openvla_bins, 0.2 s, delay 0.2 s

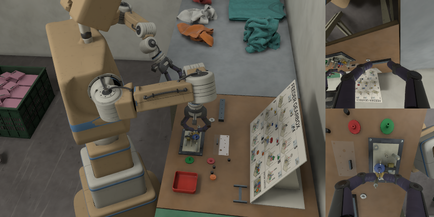R 140 98 1588, 6 75 66, -99 -6 16, 13, tips 0 -15 130, 0 15 130. L 84 -118 1764, 63 72 27, 43 -62 65, 35, tips 0 26 146, 0 -25 147. Base. Camera 1196, -7 -75 -66

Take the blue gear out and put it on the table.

129 134 133 128 128 128 26 128 128 128 128 128 128 128 128 128 128 128 128 70 128 128 128 128 128 128 128 128 128
